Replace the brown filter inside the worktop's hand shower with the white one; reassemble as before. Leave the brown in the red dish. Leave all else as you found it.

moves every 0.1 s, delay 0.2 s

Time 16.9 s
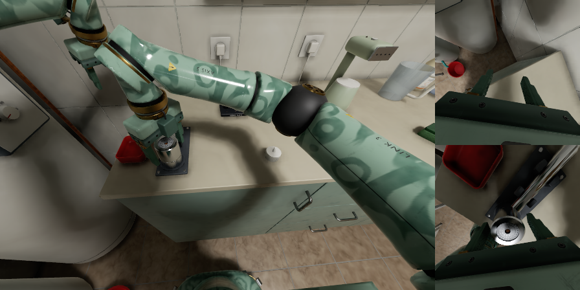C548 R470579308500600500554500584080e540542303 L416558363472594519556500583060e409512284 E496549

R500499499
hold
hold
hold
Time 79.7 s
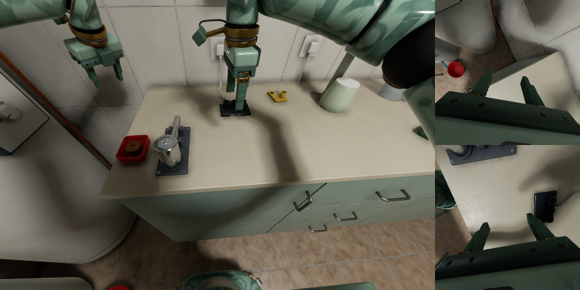C548 R514558338500600500484500599080e576518302 L415558364472594519556500583060e409511284 E496549

hold
hold
hold
hold
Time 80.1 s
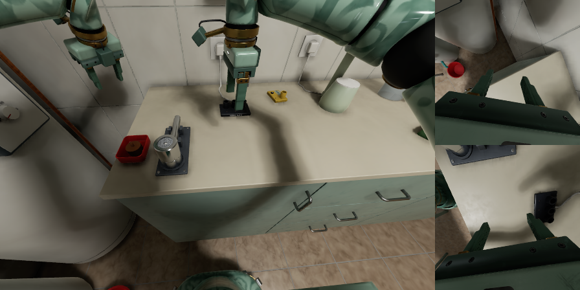C548 R514558338500600500484500599080e576518302 L415558364472594519556500583060e409511284 E496549

hold
hold
hold
hold
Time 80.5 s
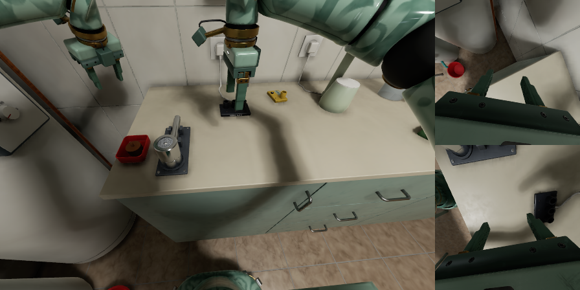C548 R514558338500600500484500599080e576518302 L415558364472594519556500583060e409511284 E496549

done
